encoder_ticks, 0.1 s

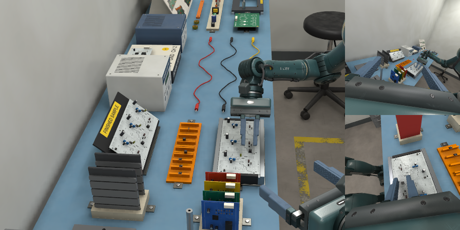R joints 13 43 -20 119 -101 79 -48, 375 -136 66, 6 68 -73, 100 -8 0, 21. L joints -3 33 52 124 -61 87 -37, 335 330 320, 55 -83 -7, -83 -55 0, 110. Torso joints 382. Base. Camera 467 989 881, 9 -84 -54, -100 -7 -5
2194,2533,1815,3398,903,2952,1507,21,2009,2427,2643,3455,1353,3042,1626,110,382,0,0,2048

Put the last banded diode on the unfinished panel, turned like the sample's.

2282,2540,1787,3355,894,3018,1527,21,2009,2427,2643,3455,1353,3042,1626,110,382,0,0,2048
